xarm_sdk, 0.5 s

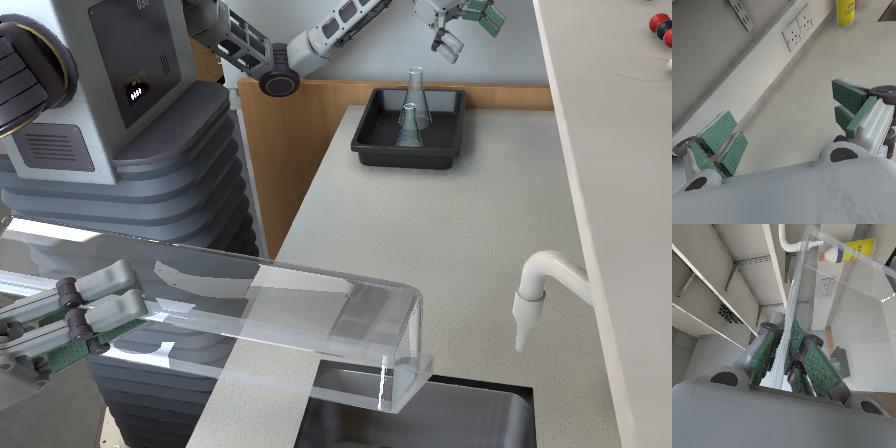R 375 -533 333, 78 61 14, -15 40 -91, 11. L 657 309 269, 72 -48 -49, -63 -76 -18, 112. Camera 646 -818 647, -22 78 -59, 97 22 -7
right.set_servo_cartesian([375.3, -533.0, 333.5, -81.3, 23.6, -48.8])
right.set_gripper_position(83)
left.set_servo_cartesian([656.6, 308.8, 268.7, -160.5, -58.4, -56.5])
left.set_gripper_position(850)

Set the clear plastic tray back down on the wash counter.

right.set_servo_cartesian([373.6, -499.1, 355.2, -86.0, 20.0, -46.2])
right.set_gripper_position(2)
left.set_servo_cartesian([656.4, 308.8, 268.8, -160.5, -58.5, -56.5])
